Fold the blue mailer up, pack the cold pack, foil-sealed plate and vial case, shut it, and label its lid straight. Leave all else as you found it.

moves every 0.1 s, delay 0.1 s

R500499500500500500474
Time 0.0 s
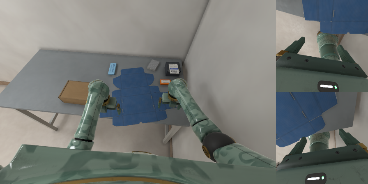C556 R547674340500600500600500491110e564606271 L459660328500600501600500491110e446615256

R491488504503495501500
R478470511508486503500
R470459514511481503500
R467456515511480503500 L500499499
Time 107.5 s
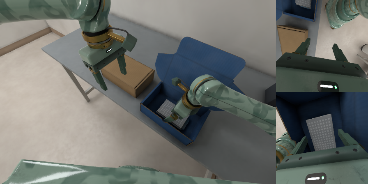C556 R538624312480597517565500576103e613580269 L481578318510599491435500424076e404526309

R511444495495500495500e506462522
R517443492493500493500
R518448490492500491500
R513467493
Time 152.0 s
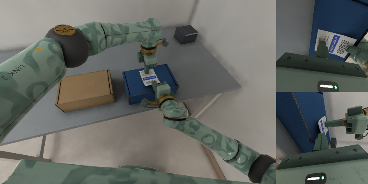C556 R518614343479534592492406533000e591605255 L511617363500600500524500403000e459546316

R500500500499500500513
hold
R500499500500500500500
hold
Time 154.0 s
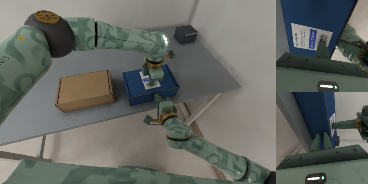C556 R521623331478534592492406533013e595606244 L516617344500600502524502403000e452540317

L501503494
hold
hold
R509492492500500500527 L494487497498500500540
R518484482 L486473497
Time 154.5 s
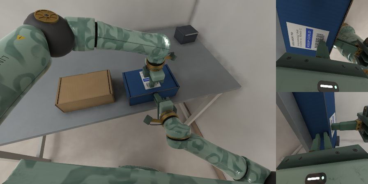C556 R521623331478534592492406533013e595606244 L516617342500600501525502403000e452540317

R522481478 L472467499
R521483479 L460471498e459474500
R513489487 L455474498
L457476498
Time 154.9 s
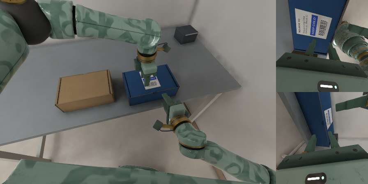C556 R529616322478534591492406533040e605601238 L505606341500600500525500403040e439530318

L472485498
L490494499
hold
hold
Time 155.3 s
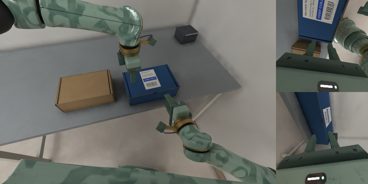C556 R531615321478534592492406533040e606600237 L494599340500600500525500403040e428525316

hold
hold
hold
hold
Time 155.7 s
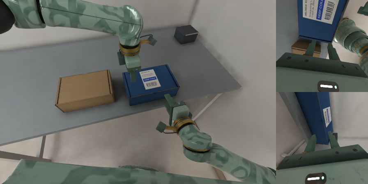C556 R531615321479534592492406533040e606601237 L494599340500600500525500403040e428525316

hold
hold
hold
hold
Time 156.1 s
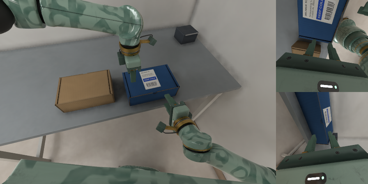C556 R531615321479534592492406533040e606601237 L493599340500600500525500403040e428525316

hold
hold
hold
hold
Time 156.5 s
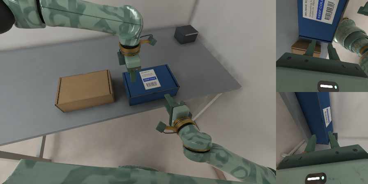C556 R531615321479534592492406533040e606601237 L493599340500600500525500403040e428525316

done
